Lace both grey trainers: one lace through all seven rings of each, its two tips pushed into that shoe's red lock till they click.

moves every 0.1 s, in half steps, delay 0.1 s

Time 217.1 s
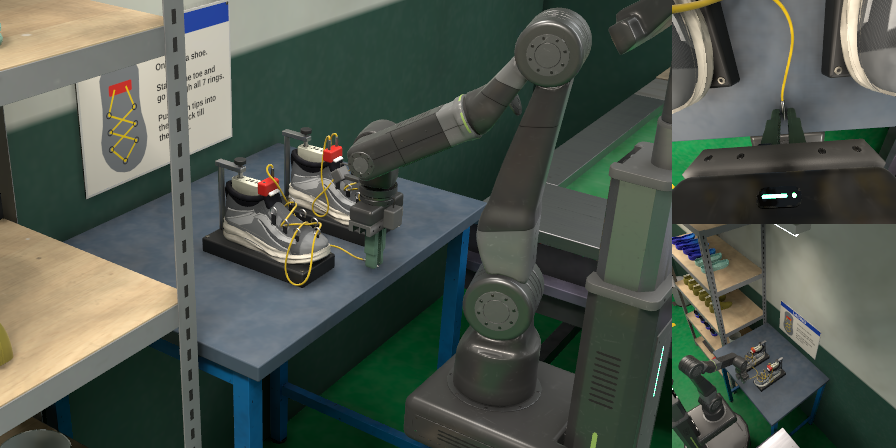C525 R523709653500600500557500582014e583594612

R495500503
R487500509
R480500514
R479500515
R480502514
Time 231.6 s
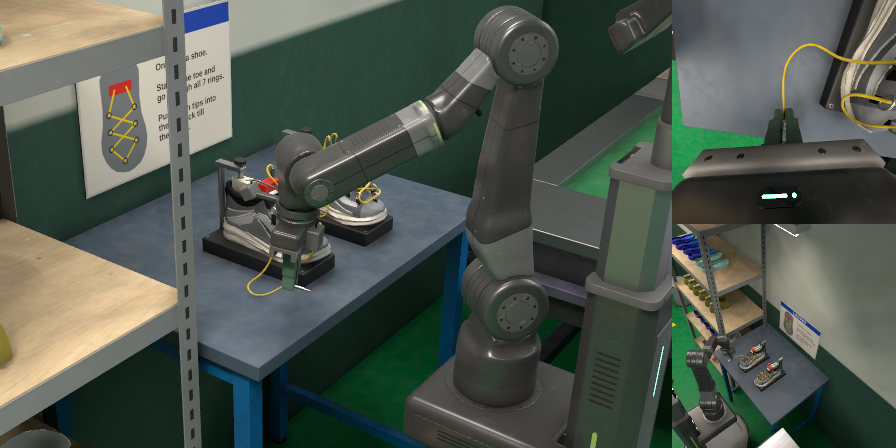C525 R485697615490599510524493597004e571593614

R466450546537422508500
R463458551540424508500
R460464551542424507500
R461466549541428505500
R466472546536438506500
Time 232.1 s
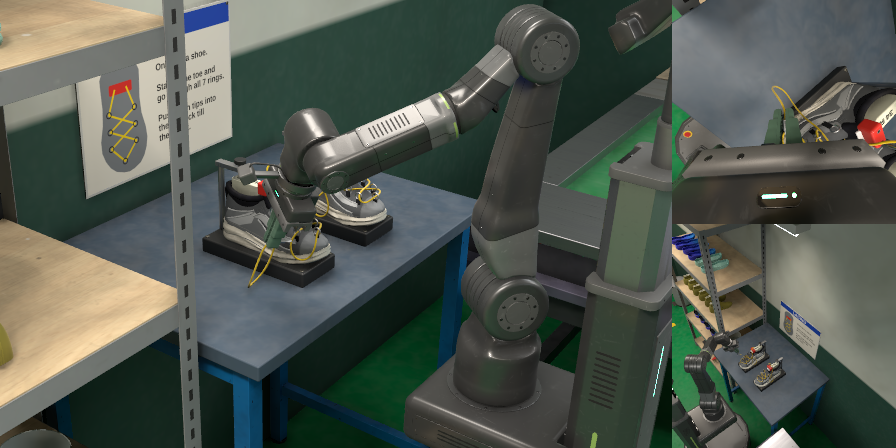C525 R476684627468590529457459580004e578593616

R473480539530450504500
R487492534518468502500
R498500528508486501500
R502502516504496502500
R501502504
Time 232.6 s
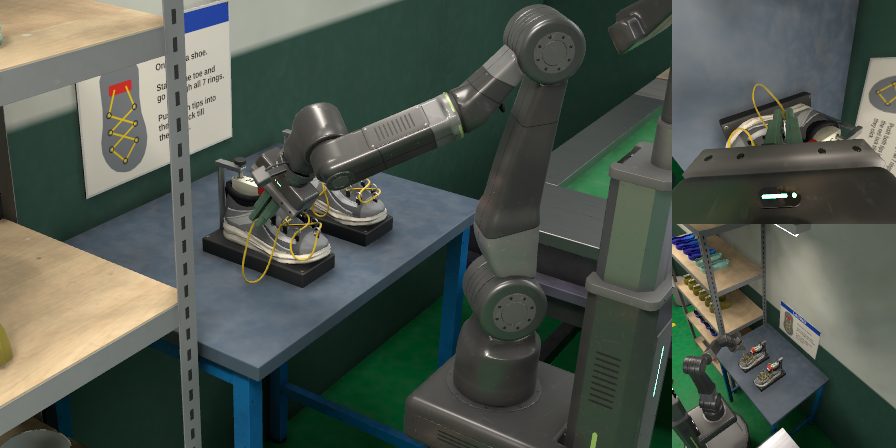C525 R470680637453582533433443547004e580593616

R500500500500500500500
R500500500
hold
R502500503
R509500509
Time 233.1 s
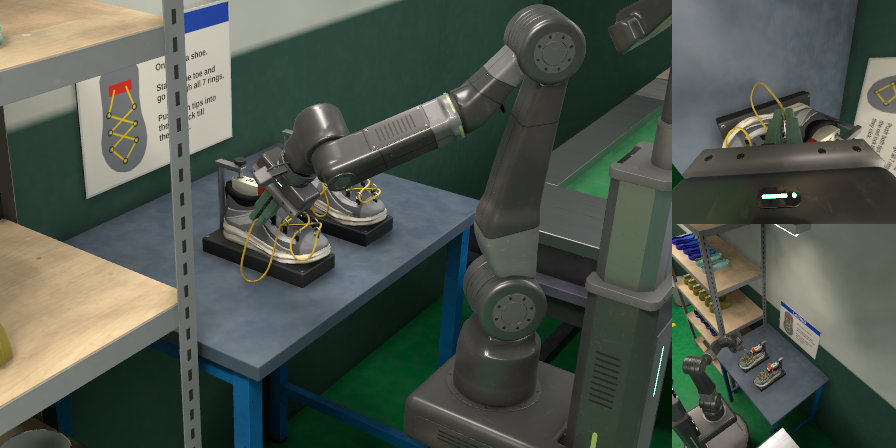C525 R470680638453582533433442547004e580593616

R512498514
R514498520
R516500523
R516500523
R514500520
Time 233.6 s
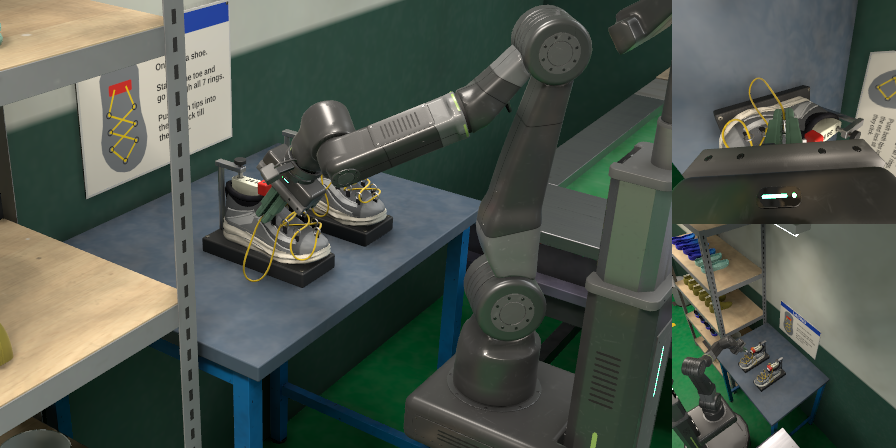C525 R473680642453582533433442547004e583593616

hold
R502498503
hold
hold
R500500500500500500510
